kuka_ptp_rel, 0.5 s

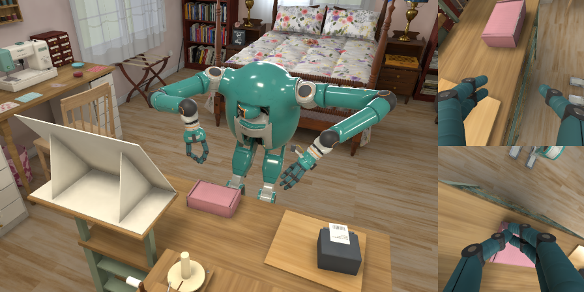R joints 95 55 -52 99 92 -94 -54, 517 -108 136, -1 19 -98, -46 87 17, 0, tips 0 -6 145, 12 3 146, -12 3 146. L joints 66 101 -53 123 110 -33 39, 483 246 110, 38 -56 -74, -93 -24 -29, 81, tips 0 54 146, 12 -45 147, -12 -45 146. Torso joints 404. Base. Camera 1514 394 884, -79 -33 -52, -39 92 1

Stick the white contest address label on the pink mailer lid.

L: PTP_REL {A1 1.05, A2 5.64, A3 1.00, A4 5.00, A5 -30.19, A6 -4.50, A7 20.89}
L: GRIP(44.6)
L: SET_thumb({thumb_x 0.0, thumb_y -13.7, thumb_z 0.1})
L: SET_index({index_x 0.0, index_y 17.7, index_z 0.1})
L: SET_middle({middle_x 0.0, middle_y 17.7, middle_z 0.1})
